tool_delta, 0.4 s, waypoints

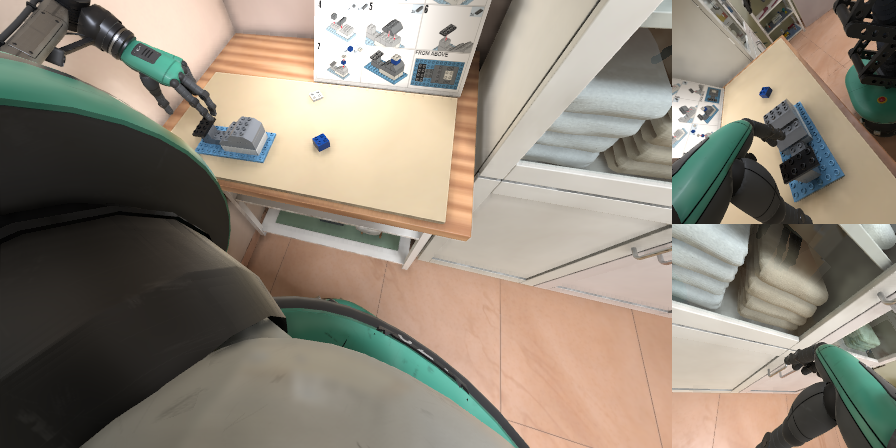R 563 351 119, 0 100 -1, 69 1 72, 96, tips 15 -12 123, 21 106 124, 4 106 125, -13 107 122, -28 104 102. L -375 366 487, 1 100 0, -98 0 21, 96, tips 15 8 124, 24 -104 125, 6 -104 125, -10 -40 66, -21 -39 59. Base. Camera 466, -7 90 44, 100 8 0

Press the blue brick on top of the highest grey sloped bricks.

R500500500t500500500 L494414485500500477462t500480501i500521501m500520500r500500500l500500499
